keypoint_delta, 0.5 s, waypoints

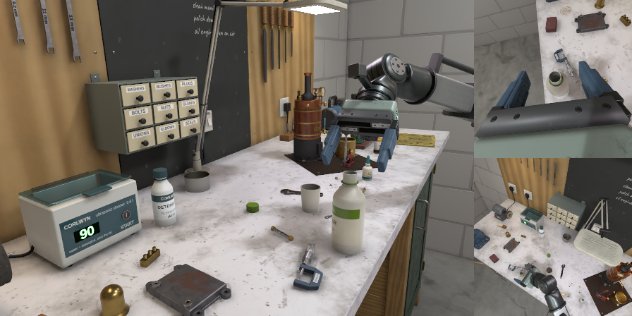R 197 172 584, -46 62 -64, -81 0 59, 86. Camera 1244, -1 27 96, 100 4 0

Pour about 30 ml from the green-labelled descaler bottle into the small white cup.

R498517498497500502504500496
